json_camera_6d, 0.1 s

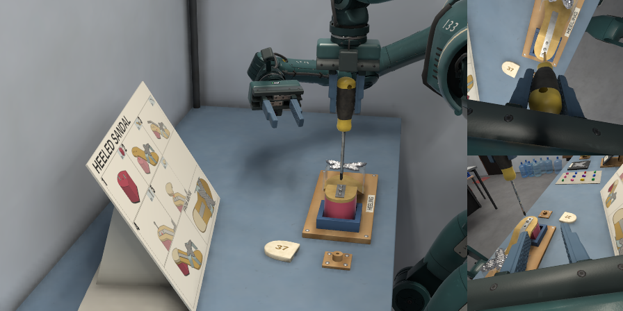R 111 -73 1486, 20 62 -76, -98 6 -22, 46. L 206 -92 1318, 1 92 39, 99 4 -12, 33. Base. Camera 683, -2 -92 -39
{"right": {"position": [0.111, -0.073, 1.486], "rotation": [0.090, -0.785, -0.613, -0.975, 0.056, -0.215], "gripper": 0.046}, "left": {"position": [0.206, -0.092, 1.318], "rotation": [0.130, -0.389, 0.912, 0.991, 0.040, -0.124], "gripper": 0.033}, "base": [0.000, 0.000, 0.000]}

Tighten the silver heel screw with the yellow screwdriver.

{"right": {"position": [0.111, -0.073, 1.486], "rotation": [0.091, -0.785, -0.612, -0.975, 0.056, -0.215], "gripper": 0.046}, "left": {"position": [0.206, -0.088, 1.320], "rotation": [0.132, -0.387, 0.912, 0.991, 0.041, -0.126], "gripper": 0.000}, "base": [0.000, 0.000, 0.000]}
